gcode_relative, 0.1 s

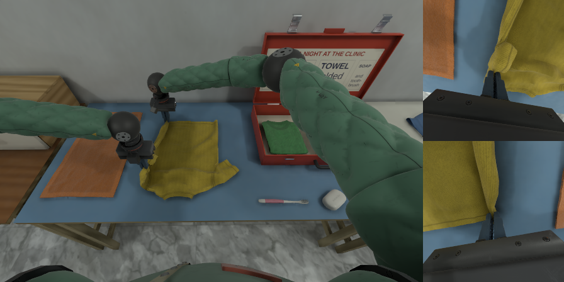R 820 228 35, 0 0 -100, -1 100 0, 4. L 513 257 92, 0 0 -100, 0 -100 0, 3. Base. Head 0 50. Camera 141 6 686, 64 0 -77, 0 -100 0

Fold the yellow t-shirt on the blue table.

T1 G91 G1 X0.9 Y-1.9 Z1.0 A0.0 B0.0 C0.0 S6.6
T2 G91 G1 X0.1 Y-10.6 Z1.4 A0.0 B0.0 C0.0 S0.5
